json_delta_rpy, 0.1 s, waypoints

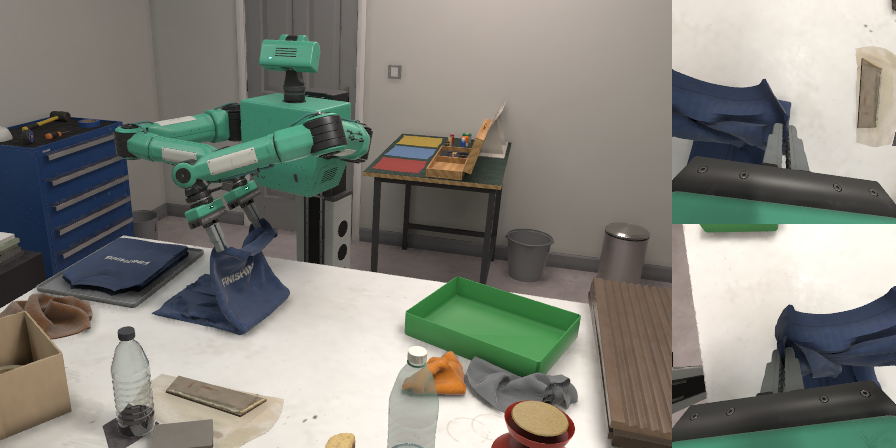R 420 146 1039, -10 51 -86, 98 18 -1, 4. L 612 182 1041, -7 43 -90, 98 17 1, 6. Base. Camera 1718 1290 1687, -78 -52 -35, -56 83 2

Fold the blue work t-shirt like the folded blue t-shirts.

{"right": {"position": {"x": -2.4, "y": 13.6, "z": 16.7}, "rotation": {"roll": -1.2, "pitch": 0.0, "yaw": 0.0}, "grip": 0.01}, "left": {"position": {"x": -2.1, "y": 13.8, "z": 16.3}, "rotation": {"roll": -1.1, "pitch": -0.1, "yaw": 0.1}, "grip": 0.07}, "base": {"forward": 0.0, "left": -0.1, "turn_left": 0.0}}
